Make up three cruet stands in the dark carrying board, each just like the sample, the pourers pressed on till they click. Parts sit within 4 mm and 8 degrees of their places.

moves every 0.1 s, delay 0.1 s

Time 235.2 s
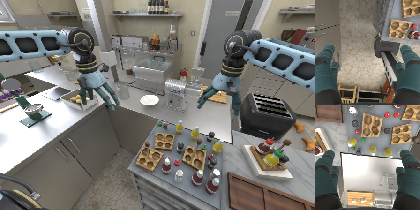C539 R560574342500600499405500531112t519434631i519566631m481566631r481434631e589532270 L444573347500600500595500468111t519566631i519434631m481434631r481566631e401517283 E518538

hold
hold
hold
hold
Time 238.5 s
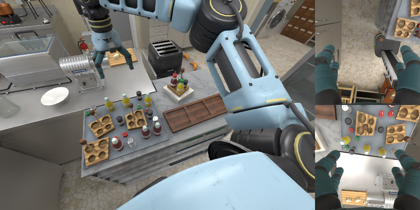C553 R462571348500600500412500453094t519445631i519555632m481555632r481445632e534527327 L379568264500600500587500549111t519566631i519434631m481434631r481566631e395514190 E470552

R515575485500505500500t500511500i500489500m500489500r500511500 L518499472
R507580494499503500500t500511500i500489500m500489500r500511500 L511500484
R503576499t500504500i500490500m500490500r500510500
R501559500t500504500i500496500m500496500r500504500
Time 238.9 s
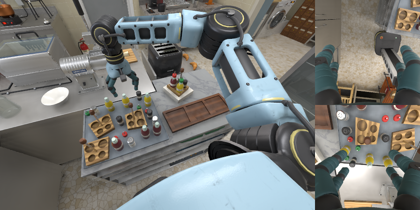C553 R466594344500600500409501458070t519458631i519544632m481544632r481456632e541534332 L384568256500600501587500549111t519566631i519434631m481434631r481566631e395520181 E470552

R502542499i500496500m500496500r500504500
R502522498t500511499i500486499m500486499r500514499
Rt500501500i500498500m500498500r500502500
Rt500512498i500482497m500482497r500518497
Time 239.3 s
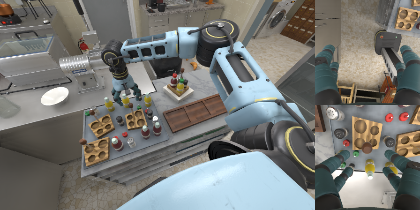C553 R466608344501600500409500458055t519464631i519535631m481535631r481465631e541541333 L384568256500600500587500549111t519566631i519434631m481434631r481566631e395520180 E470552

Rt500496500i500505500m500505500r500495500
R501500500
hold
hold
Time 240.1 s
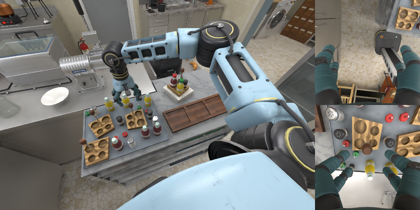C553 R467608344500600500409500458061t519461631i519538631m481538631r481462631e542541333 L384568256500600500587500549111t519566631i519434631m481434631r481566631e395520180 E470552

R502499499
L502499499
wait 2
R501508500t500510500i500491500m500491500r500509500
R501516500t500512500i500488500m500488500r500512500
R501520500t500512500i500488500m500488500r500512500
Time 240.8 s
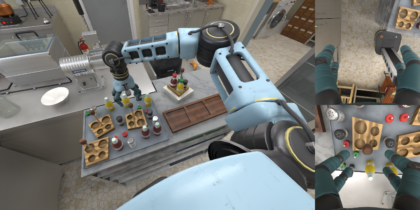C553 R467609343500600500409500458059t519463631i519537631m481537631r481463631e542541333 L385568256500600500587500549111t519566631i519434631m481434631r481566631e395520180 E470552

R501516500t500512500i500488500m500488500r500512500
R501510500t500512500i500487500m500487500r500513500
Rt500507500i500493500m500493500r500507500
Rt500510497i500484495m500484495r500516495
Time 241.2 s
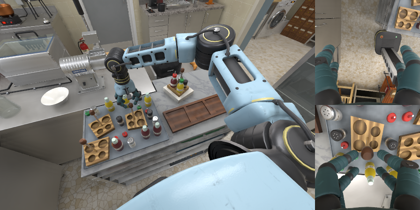C553 R466614344500600500409500458028t519479631i519523632m481523632r481477632e541544333 L385568256500600500587500549111t519566631i519434631m481434631r481566631e395520180 E470552

Rt500521490i500468483m500468483r500532483
Rt500531482i500456468m500456468r500544468
Rt500532480i500455465m500464470r500536470
R502494499m500468474r500532474
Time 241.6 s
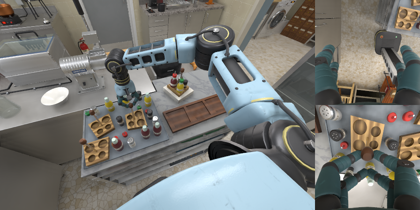C553 R466615344500600500409500458015t519485630i519516630m481505626r481495626e541544334 L385568256500600500587500549111t519566631i519434631m481434631r481566631e395520180 E470552

R502488499t500531481
R502478499i500455465
R502470499
R506461500
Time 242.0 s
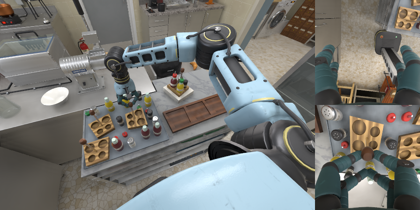C553 R467611344500600500409500458014t519485629i519516630m481505626r481495626e542542333 L385568256500600500587500549111t519566631i519434631m481434631r481566631e395520180 E470552

R511455501500499500500
R520453503500496500500e519478496
R528454504500493500500e525480496
R539459506500489500500
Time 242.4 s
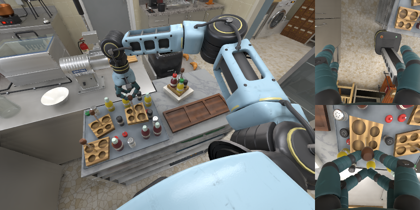C553 R470597344500600500410500456014t519485629i519516630m481505626r481495626e548535332 L385568256500600500587500549111t519566631i519434631m481434631r481566631e395520180 E470552

R548466507500486500500
R558478510500482499500
R565489511499479499500
R569498512499476499500
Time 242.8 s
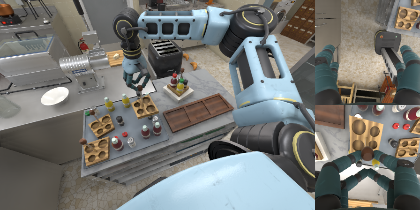C553 R483587346499600501417500445014t519485629i519516630m481505626r481495626e559533331 L385568256500600500587500549111t519566631i519434631m481434631r481566631e395520180 E470552

R571504512500475499500
R571508512500474499500
R571510511500474499500
R571512511500474499500
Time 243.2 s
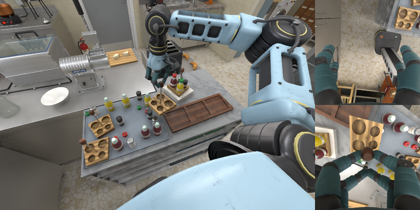C553 R505588350499600500435500424014t519485629i519516630m481505626r481495626e578538327 L385568256500600500587500549111t519566631i519434631m481434631r481566631e395520180 E470552

R571512511500474499500
R571513511500473499500
R571513511500473498500
R571513511500473498500
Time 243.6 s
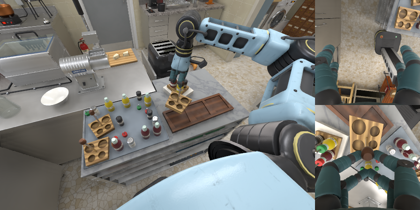C553 R530592355499600500463500407014t519485629i519516630m481505626r481495626e598548315 L384568256500600500587500549111t519566631i519434631m481434631r481566631e395520180 E470552

R571513511500474498500
R570513511500474499500
R571513511500474499500
R571513511500474499500
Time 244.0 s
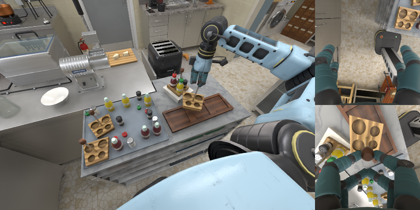C553 R552596358499600500492500400014t519485629i519516630m481505626r481495626e607554304 L384568256500600500587500549111t519566631i519434631m481434631r481566631e394520180 E470552

R571514511500474499500e515516473
R569514511501474499500e511515477
R566515511501475499500e509514480
R558516509501478499500t500530482i500455463m500468473r500532473
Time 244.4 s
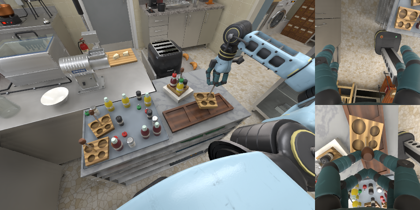C553 R572600362499600499517500402014t519485629i519516630m481505626r481495626e611558297 L384567256500600500587500549111t519566631i519434631m481434631r481566631e394519180 E470552

R550517507501482498500
R541515506501485498500
R533513504501488498500
R523511503500492499500
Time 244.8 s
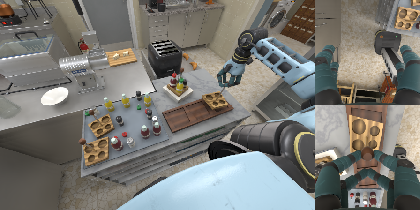C553 R589606365499600500539500408014t519485629i519516630m481505626r481495626e612561292 L384567256500600500587500549111t519566631i519434631m481434631r481566631e394520180 E470552

R514509501
hold
R502502499501499499500
hold
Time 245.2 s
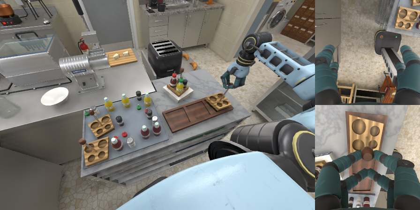C553 R596609366500600499545499411014t519485629i519516630m481505626r481495626e613561292 L384567256500600500587500549111t519566631i519434631m481434631r481566631e394520180 E470552

hold
hold
hold
hold
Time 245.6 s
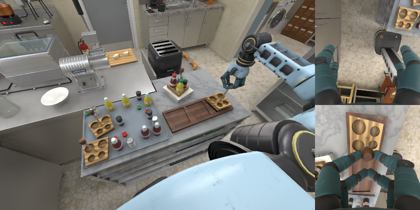C553 R596610366500600500546500411014t519485629i519516630m481505626r481495626e613561292 L384567256500600500587500549111t519566631i519434631m481434631r481566631e394520180 E470552

R498498498
hold
hold
hold
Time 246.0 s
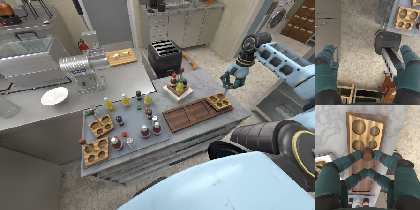C553 R595610366500600500546500411014t519485629i519516630m481505626r481495626e613561291 L384567256500600500587500549111t519566631i519434631m481434631r481566631e394520180 E470552

hold
hold
R500501499
R499503499
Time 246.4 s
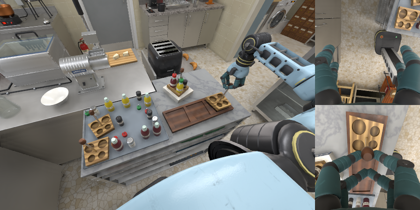C553 R595609366500600500546500411014t519485629i519516630m481505626r481495626e613561291 L384567256500600500587500549111t519566631i519434631m481434631r481566631e394520180 E470552

R499505499
R499506499
R500506499
R500506499
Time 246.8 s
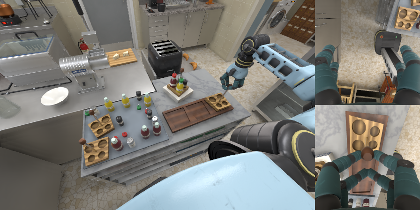C553 R595611366500600500546500411014t519485629i519516630m481505626r481495626e613561292 L384567256500600500587500549111t519566631i519434631m481434631r481566631e394520180 E470552

R500506498
R500505498
R500503498
hold
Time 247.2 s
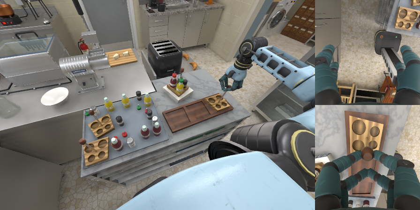C553 R595614366500600500546500411014t519485629i519516630m481505626r481495626e613561291 L384567256500600500587500549111t519566631i519434631m481434631r481566631e394520180 E470552

hold
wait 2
Rt500516493i500473486m500482489r500518489
R500499499t500501500i500501500m500501500r500501500
R500498499t500498500i500502500m500502500r500498500
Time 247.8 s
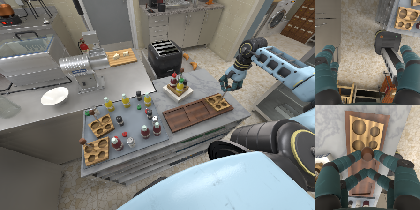C553 R595614366501600500546500411015t519485629i519516630m481505626r481495626e613561291 L384568256500600500587500549111t519566631i519434631m481434631r481566631e394520180 E470552

R500495499t500496500i500504500m500504500r500496500
R500487499t500489500i500510500m500513502r500486502
R496479497t500474500i500524500m500528504r500471504
R480478491t500471500i500524500m500532504r500468504
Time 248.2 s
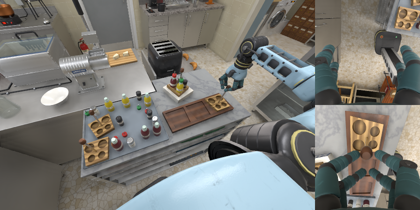C553 R595612366500600500546500411030t519477630i519523630m481513627r481487627e613561291 L384567256500600500587500549111t519566631i519434631m481434631r481566631e394520180 E470552

R460483485t500483501m500525503r500475503e499501502
R440494477500501500500t500495501i500509500m500515501r500485501e499502502
R427502471e496501508
R420508467m500504500r500496500e495496512
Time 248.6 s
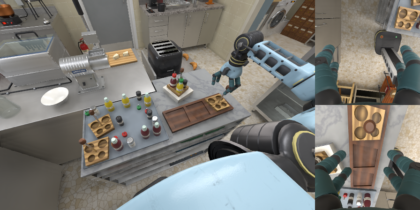C553 R582607362501600501545500411072t519455631i519543631m481541631r481459631e613561292 L384567256500600500587500549111t519566631i519434631m481434631r481566631e394520180 E470552

R418510464499501501500e493493517
R418511462e489490524
R419512460
R419512459
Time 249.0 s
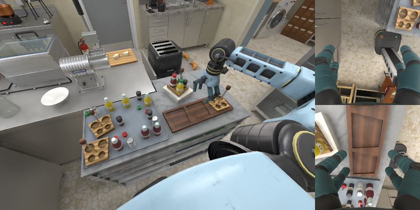C553 R556610351501600501544500410072t519456631i519544631m481544631r481456631e611559297 L384568256500600500587500549111t519566631i519434631m481434631r481566631e394520180 E470552

R420512458
R420512457500501502500
R421511457e452479550
R421511456e441477551
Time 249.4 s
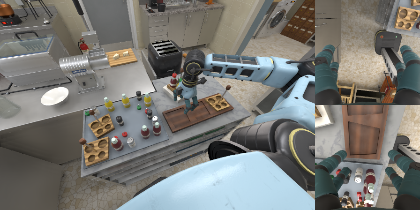C553 R530614338501600501544500410072t519456631i519544631m481544631r481456631e603553310 L384568256500600500587500549111t519566631i519434631m481434631r481566631e395520180 E470552

R422511455499501501500e429478550
R423512454499501501500e421481544
R423512453
R423514453
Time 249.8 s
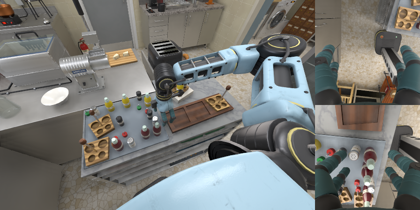C553 R505618324501600501543500410072t519456631i519544631m481544631r481456631e582546327 L384568256500600500587500549111t519566631i519434631m481434631r481566631e395519180 E470552

R425516453499501502500
R432522457
R443528464
R461529475
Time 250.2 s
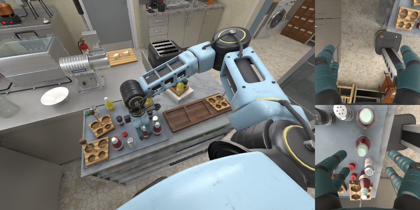C553 R479625309501600500542499409072t519456631i519544631m481544631r481456631e547547335 L385567256500600500587500549111t519566631i519434631m481434631r481566631e395519180 E470552

R478527485
R491518493
hold
hold
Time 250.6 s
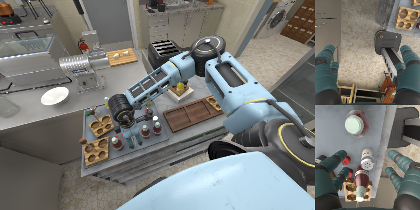C553 R473632306500600500542500409072t519456631i519544631m481544631r481456631e539551334 L385567256500600500587500549111t519566631i519434631m481434631r481566631e395519180 E470552

hold
hold
hold
R501500500
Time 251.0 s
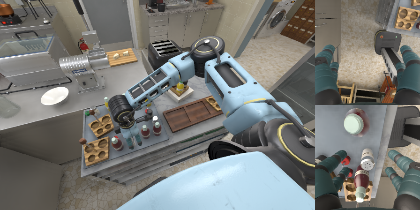C553 R473632306500600500542500409072t519456631i519544631m481544631r481456631e539551334 L385567256500600500587500549111t519566631i519434631m481434631r481566631e395520180 E470552

R502500501
R503500501
hold
R502500500
hold
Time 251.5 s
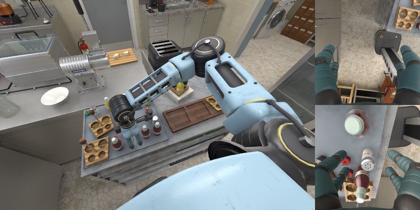C553 R473632306500600500542500409072t519456631i519544631m481544631r481456631e539551334 L385567256500600500587500549111t519566631i519434631m481434631r481566631e395520180 E470552

hold
R502509499t500511500i500488500m500489500r500511500
R503516499
R503520499t500511500i500488500m500489500r500511500
R502516500t500512500i500488500m500488500r500512500e495506499
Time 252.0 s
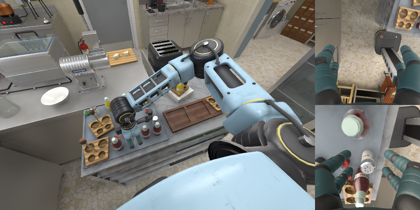C553 R473635306500600500542500409054t519465631i519535631m481536631r481464631e539552334 L385567256500600500587500549111t519566631i519434631m481434631r481566631e395520180 E470552

Rt500512500i500488500m500488500r500512500
Rt500512500i500488500m500488500r500513500
R501501499t500502499i500497499m500497499r500503499
Rt500505498i500493498m500492498r500508498
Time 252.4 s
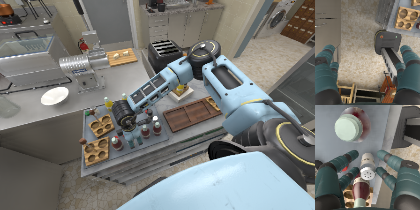C553 R473638306500600500542500409028t519478631i519523631m481524631r481477632e538553334 L385567256500600500587500549111t519566631i519434631m481434631r481566631e395520180 E470552

Rt500508497i500489496m500488496r500512496
R502498500t500510498i500487497m500486496r500514496
R502489500m500487496
R503477501i500495499
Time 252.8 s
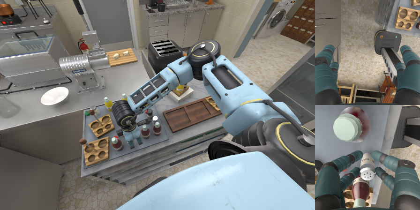C553 R473638306500600500542500409011t519486629i519513628m481522631r481479631e538553334 L385567256500600500587500549111t519566631i519434631m481434631r481566631e395520180 E470552

R506458502
R512441505
R520430510500502500500
R530427516500504500500
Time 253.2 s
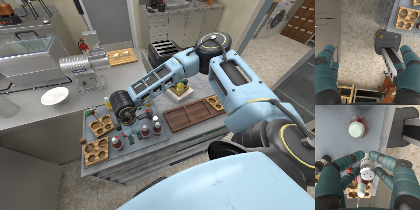C553 R475625307499600500542500409006t519488629i519510627m481522631r481479631e542548334 L385567256500600500587500549111t519566631i519434631m481434631r481566631e395520180 E470552

R541431521500506499500t500499500e557470494
R550437526500508499500
R559446529500510499500
R565454531500510499500
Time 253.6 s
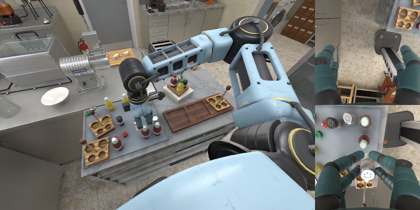C553 R488603314499600500535500406007t519487629i519510627m481522631r481479631e559539333 L385568256500600500587500549111t519566631i519434631m481434631r481566631e395520180 E470552

R570463532500510499500
R573470532500510499500
R576476532500511499500
R578481532500511499500
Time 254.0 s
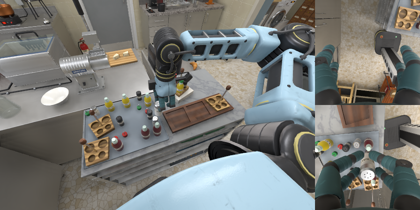C553 R510591324499600500525501403007t519487629i519510627m481522631r481479631e584540324 L384568256500600500587500549111t519566631i519434631m481434631r481566631e395520180 E470552

R579486531500511499500
R580489531500511498500
R580493530500511498500
R580495530500511498500
